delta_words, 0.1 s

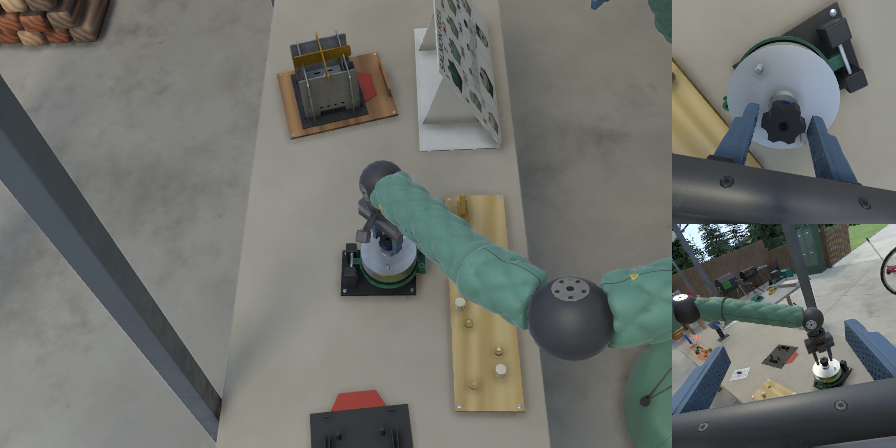R 334 923 1091, -74 7 -66, -66 12 75, 110. L -29 1339 831, 0 100 0, -71 0 70, 47. Camera 1484, -9 83 55, 99 10 0

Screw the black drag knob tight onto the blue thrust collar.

R right 0 L right 0 ccw 27
